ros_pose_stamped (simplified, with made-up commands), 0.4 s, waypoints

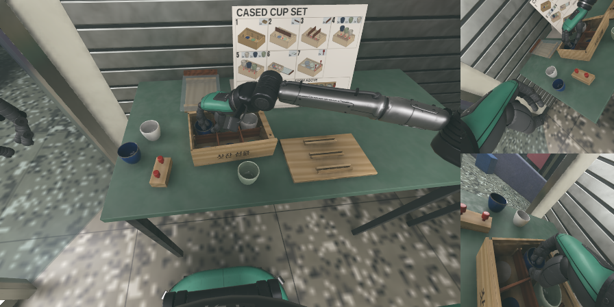R 537 4 857, 13 18 -98, 58 78 22, 12, tips 15 33 124, 23 60 125, 6 60 126, -10 40 66, -22 39 60. L 384 332 1002, -1 0 -100, -91 42 1, 12, tips 15 -33 124, 24 -60 125, 6 -60 126, -10 -41 66, -21 -39 59. Base. Camera 146 -9 1257, 58 -8 -81, -10 -99 2
right_pose: {position: {x: 0.5373, y: 0.0044, z: 0.8569}, orientation: {x: 0.311, y: 0.944, z: 0.105, w: 0.034}}
right_gripper: {position: 0.0121}
right_thumb: {thumb_x: 0.0153, thumb_y: 0.0331, thumb_z: 0.1240}
right_index: {index_x: 0.0232, index_y: 0.0602, index_z: 0.1254}
right_middle: {middle_x: 0.0062, middle_y: 0.0602, middle_z: 0.1257}
right_ring: {ring_x: -0.0099, ring_y: 0.0401, ring_z: 0.0659}
right_little: {little_x: -0.0216, little_y: 0.0388, little_z: 0.0597}
left_pose: {position: {x: 0.3842, y: 0.3322, z: 1.0021}, orientation: {x: 0.537, y: -0.843, z: -0.001, w: 0.004}}
left_gripper: {position: 0.0118}
left_thumb: {thumb_x: 0.0148, thumb_y: -0.0334, thumb_z: 0.1242}
left_index: {index_x: 0.0239, index_y: -0.0601, index_z: 0.1250}
left_middle: {middle_x: 0.0061, middle_y: -0.0604, middle_z: 0.1255}
left_ring: {ring_x: -0.0096, ring_y: -0.0406, ring_z: 0.0656}
left_little: {little_x: -0.0214, little_y: -0.0389, little_z: 0.0594}
base: {forward: 0.0000, left: 0.0000, turn_left: 0.000}

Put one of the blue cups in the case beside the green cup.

right_pose: {position: {x: 0.5357, y: 0.0028, z: 0.8571}, orientation: {x: 0.311, y: 0.944, z: 0.105, w: 0.034}}
right_gripper: {position: 0.0029}
right_thumb: {thumb_x: 0.0153, thumb_y: 0.0371, thumb_z: 0.1250}
right_index: {index_x: 0.0232, index_y: 0.0552, index_z: 0.1254}
right_middle: {middle_x: 0.0062, middle_y: 0.0542, middle_z: 0.1257}
right_ring: {ring_x: -0.0100, ring_y: 0.0402, ring_z: 0.0660}
right_little: {little_x: -0.0214, little_y: 0.0388, little_z: 0.0598}
left_index: {index_x: 0.0234, index_y: -0.0595, index_z: 0.1250}
left_middle: {middle_x: 0.0061, middle_y: -0.0600, middle_z: 0.1255}
left_ring: {ring_x: -0.0096, ring_y: -0.0407, ring_z: 0.0657}
left_little: {little_x: -0.0211, little_y: -0.0389, little_z: 0.0591}
base: {forward: 0.0000, left: 0.0001, turn_left: 0.000}
